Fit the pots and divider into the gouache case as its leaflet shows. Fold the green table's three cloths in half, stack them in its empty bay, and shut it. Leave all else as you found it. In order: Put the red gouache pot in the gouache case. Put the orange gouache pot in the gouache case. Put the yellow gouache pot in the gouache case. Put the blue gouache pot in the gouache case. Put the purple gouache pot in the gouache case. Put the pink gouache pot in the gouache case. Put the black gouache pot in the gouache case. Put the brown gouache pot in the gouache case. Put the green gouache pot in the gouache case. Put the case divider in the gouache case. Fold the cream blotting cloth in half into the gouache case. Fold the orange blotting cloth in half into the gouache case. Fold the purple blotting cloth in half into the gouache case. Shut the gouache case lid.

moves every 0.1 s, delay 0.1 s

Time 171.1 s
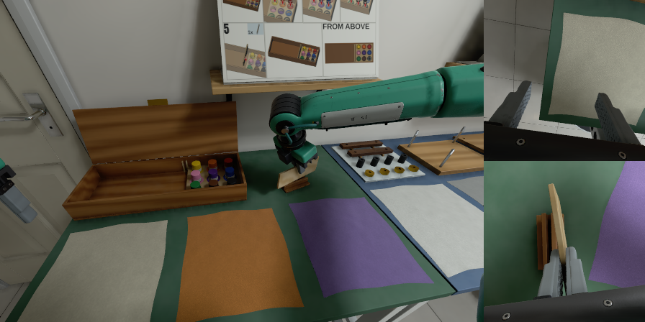C536 R544591363535590525556501417005e610518321 L394571304500600500599500516076e342537229 E488536

R482495497499483500500
R481495498500482500500
R482495498501482500500
R482495498500482500500e494496502
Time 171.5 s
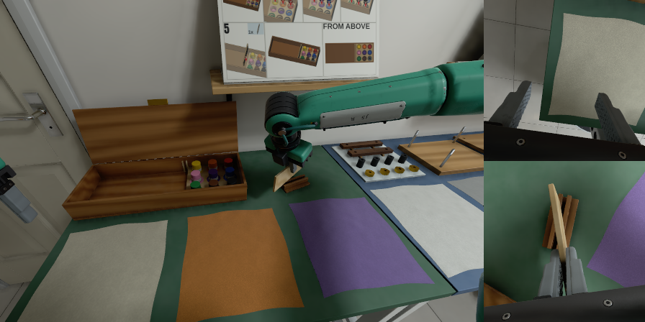C536 R536589362528590532575500434005e608517322 L394572304500600500599500516076e342537229 E488536

R481495497500482500500
R481495497500483500500
R482496498500483500500
R481495498500483501500
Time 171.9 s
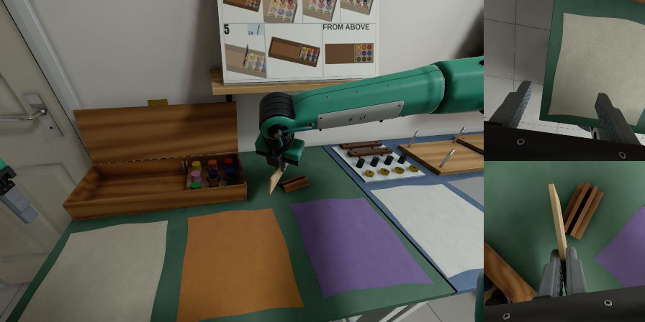C536 R528588362520590538589500455005e606516322 L394572304500600500599500516076e342537229 E488536

R476496499500483501500
R471497500500485500500
R464498502500487500500e474496511
R459498504500488500500
